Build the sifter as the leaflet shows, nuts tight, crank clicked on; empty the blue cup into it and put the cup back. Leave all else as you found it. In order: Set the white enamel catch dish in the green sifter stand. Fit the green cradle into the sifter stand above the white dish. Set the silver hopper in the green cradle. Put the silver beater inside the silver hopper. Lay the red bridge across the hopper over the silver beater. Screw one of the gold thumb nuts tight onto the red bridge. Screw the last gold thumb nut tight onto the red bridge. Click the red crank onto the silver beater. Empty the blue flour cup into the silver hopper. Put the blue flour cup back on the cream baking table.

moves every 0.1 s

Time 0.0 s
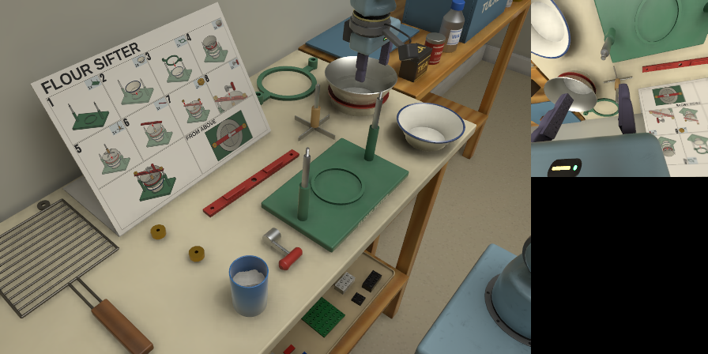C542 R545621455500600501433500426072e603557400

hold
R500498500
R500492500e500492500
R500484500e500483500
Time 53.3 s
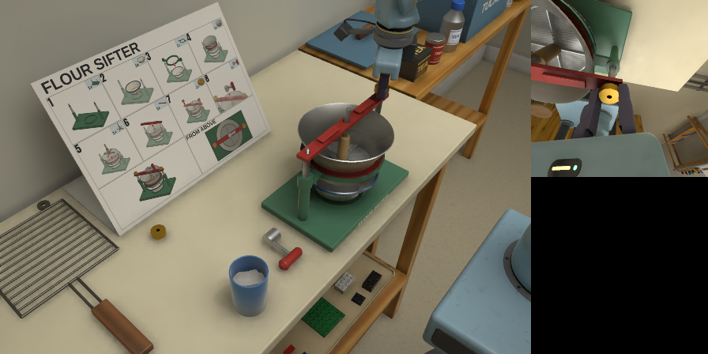C542 R555626454500600500536500593025e596532398

R503501497500541500500
R502501497500529500500
R500501498500512500500
R499501499500503500500
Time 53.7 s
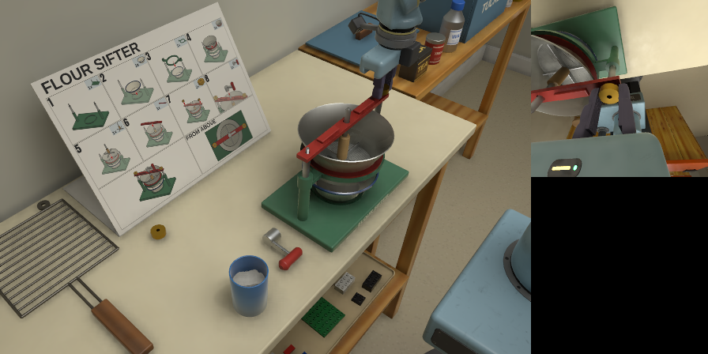C542 R556626453500600500566500575025e596532397

hold
R499501499500500500511
hold
hold
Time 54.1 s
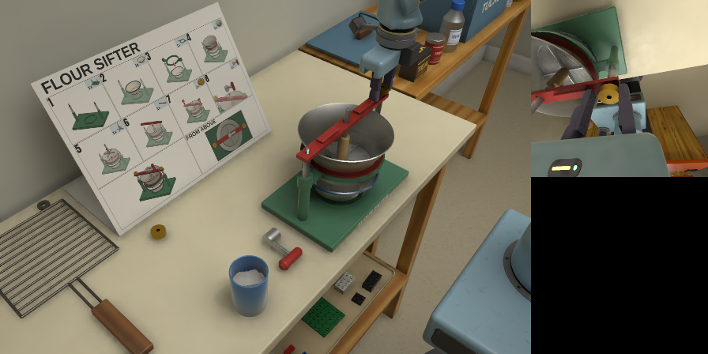C542 R556626453500600501566500575035e596532397

hold
hold
R498499501500489500500
R497498503500474500500
R495497504499461500500
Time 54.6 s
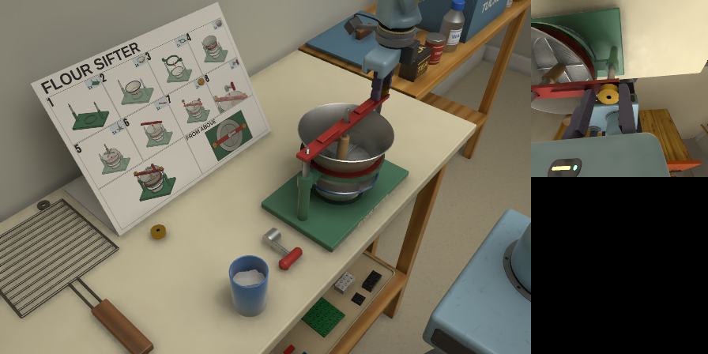C542 R556626454500600501553499585035e596532397

R494498502499452500500
R493500501500448501500
R493501499500447501500
R493500498500447500500
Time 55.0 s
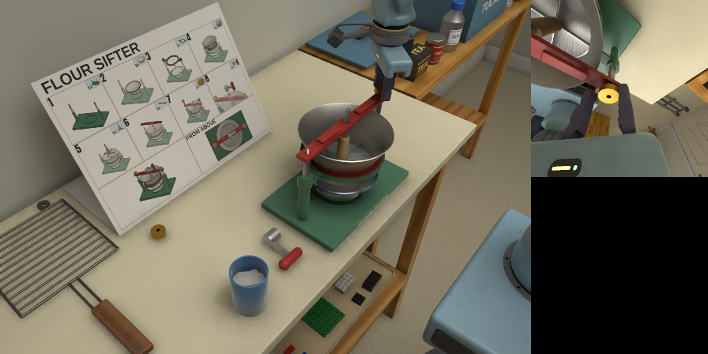C542 R553625454499600500480500598036e596532400

R494500497500446500500
R494500496500446500500
R495500495500447500500
R496500494500447500500
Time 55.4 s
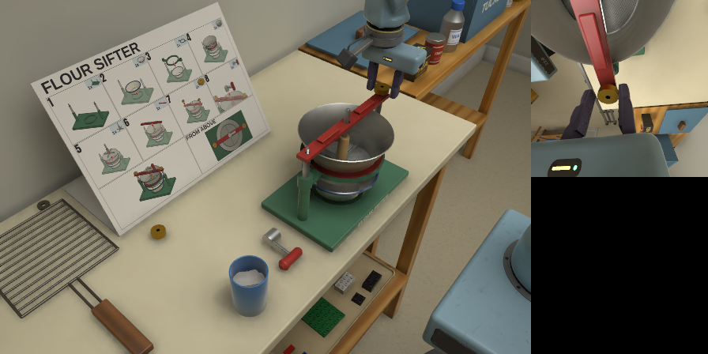C542 R550625453499600500415499552036e597532401

R499500493501446500500
R500500492501446500500
R501500492500446500500
R502500494500448500500
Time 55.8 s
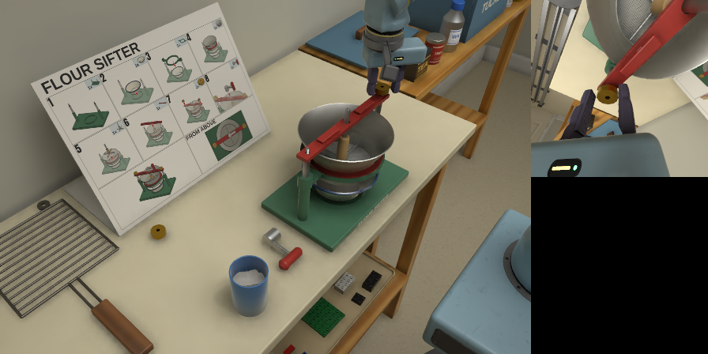C542 R550625449500600500403500474036e600532401

R503500494500448500500
R504500494500449500500
R506500496500449500500
R507500497500449500500
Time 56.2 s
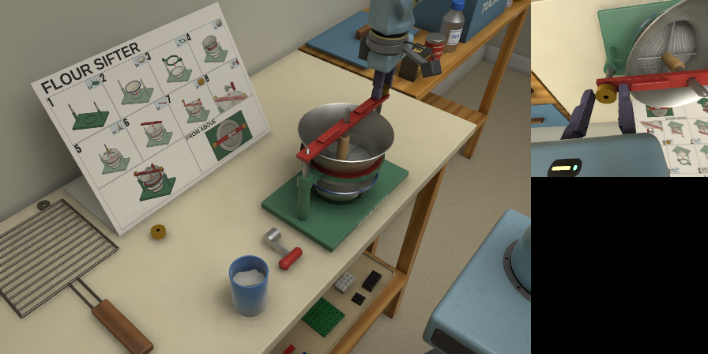C542 R552625447500600500450500414036e602531401

R506500498500450500500
R506500499500451501500
R507500501500453501500
R507500502500453500500
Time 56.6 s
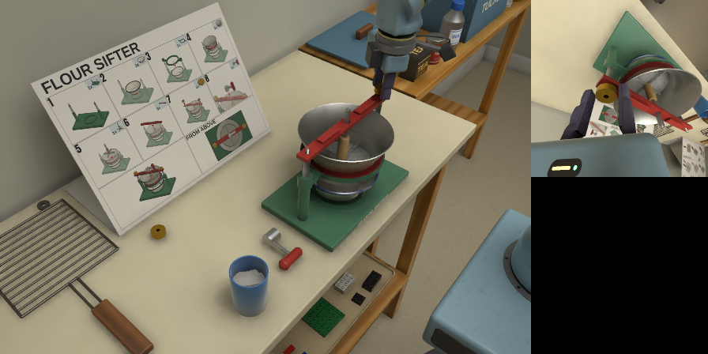C542 R555625447499600500521500402036e605530400

R506500503500453500500
R505500504500452500500
R504500505500452500500
R503500506500451500500
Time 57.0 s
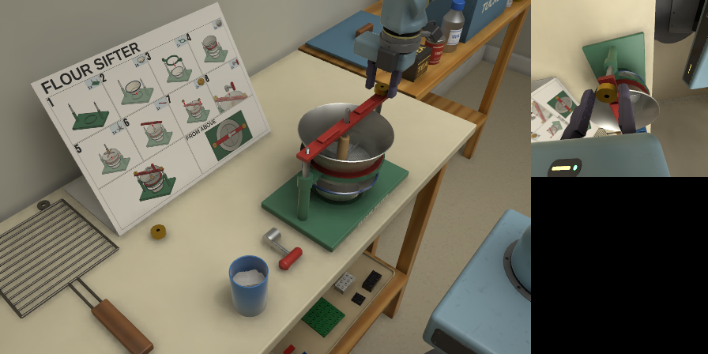C542 R557625448500600500580500440036e607530401

R503500506500451501500
R501500505500456501500
R499500505500464500464
R498500503500480500500
